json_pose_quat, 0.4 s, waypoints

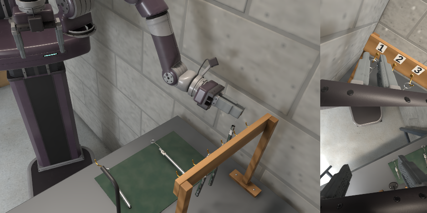R 282 53 378, 0 0 -100, 0 100 0, 94. L 611 529 284, 84 52 -13, 53 -80 28, 19. Base. Camera 1062 65 810, -68 33 -66, 38 92 6
{"right": {"position": [0.282, 0.053, 0.378], "rotation": [0.001, 0.000, -1.000, 0.001], "gripper": 0.094}, "left": {"position": [0.611, 0.529, 0.284], "rotation": [0.086, -0.688, -0.307, -0.652], "gripper": 0.019}, "base": [0.000, 0.000, 0.000]}

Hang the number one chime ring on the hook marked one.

{"left": {"position": [0.621, 0.533, 0.279], "gripper": 0.015}}
